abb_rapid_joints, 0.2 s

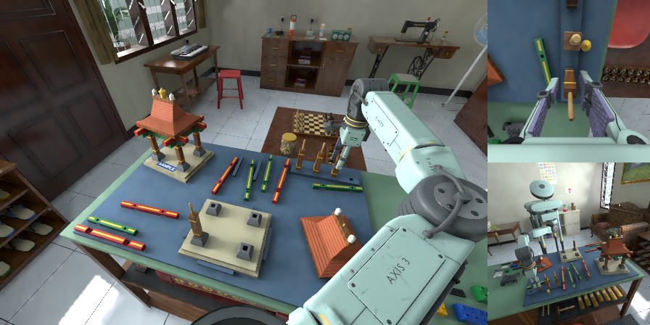R joints 66 99 -87 62 -84 96 -76, 758 -368 103, 1 0 -100, 95 -31 1, 34. Torso joints 610. Base. Camera 240 -5 567, 75 -4 -66, -6 -100 0
MoveAbsJ [66.3,98.7,-87.2,62.3,-83.5,95.9,-75.7], vmax, fine, tool0;
g_MoveTo 34.0;
Set_torso [610.1];
Set_base [0.0,0.0,0.0];

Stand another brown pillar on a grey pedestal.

MoveAbsJ [66.2,98.7,-87.3,62.1,-83.6,96.0,-75.8], vmax, fine, tool0;
g_MoveTo 0.0;
Set_base [0.0,0.1,0.0];
